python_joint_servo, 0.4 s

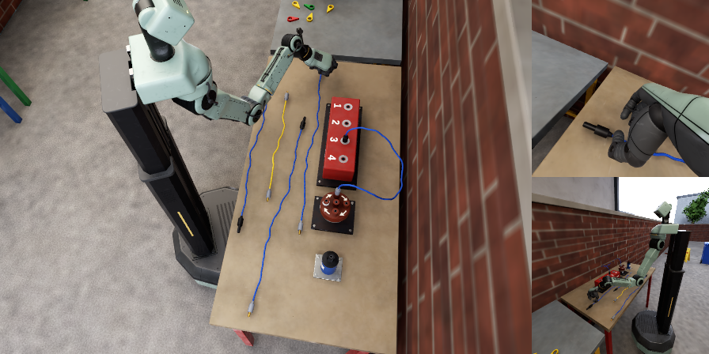R joints -41 28 85 -30 -84 68, 652 370 905, 14 22 -96, 88 -47 3, 15, tips 22 33 129, 23 80 131, 8 52 90, -14 48 80. Torso joints 646. Base. Camera 142 -889 2345, 7 48 -88, 97 -25 -6
arm.servo_j([-0.707, 0.491, 1.479, -0.527, -1.473, 1.195])
arm.gripper.move(0.015)
arm.move_thumb(0.022, 0.033, 0.129)
arm.move_index(0.023, 0.080, 0.131)
arm.move_middle(0.008, 0.052, 0.090)
arm.move_ring(-0.014, 0.048, 0.080)
torso.move(0.646)
base.move(0.000, 0.000, 0.000)

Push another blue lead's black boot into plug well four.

arm.servo_j([-0.711, 0.513, 1.333, -0.501, -1.333, 1.192])
arm.move_thumb(0.022, 0.032, 0.129)
arm.move_index(0.023, 0.080, 0.130)
arm.move_ring(-0.014, 0.049, 0.079)
